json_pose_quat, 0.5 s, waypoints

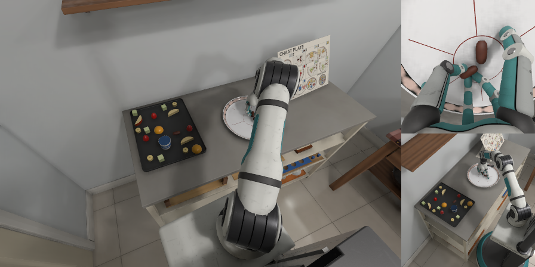R 563 -439 859, 0 0 -100, 59 81 0, 15, tips 0 -16 146, 89 -29 145, 9 13 146, -9 12 147, -95 -31 143. Base. Camera 10 152 1640, 55 -26 -79, -43 -90 0
{"arm": {"position": [0.563, -0.439, 0.859], "rotation": [0.002, -0.311, -0.951, 0.000], "gripper": 0.015, "thumb": [0.000, -0.016, 0.146], "index": [0.089, -0.029, 0.145], "middle": [0.009, 0.013, 0.146], "ring": [-0.009, 0.012, 0.147], "little": [-0.095, -0.031, 0.143]}, "base": [0.000, 0.000, 0.000]}

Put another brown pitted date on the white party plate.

{"arm": {"position": [0.562, -0.438, 0.856], "rotation": [0.002, -0.311, -0.950, -0.001], "gripper": 0.019, "thumb": [0.000, -0.017, 0.147], "middle": [0.010, 0.015, 0.145], "ring": [-0.010, 0.013, 0.146], "little": [-0.096, -0.031, 0.143]}}
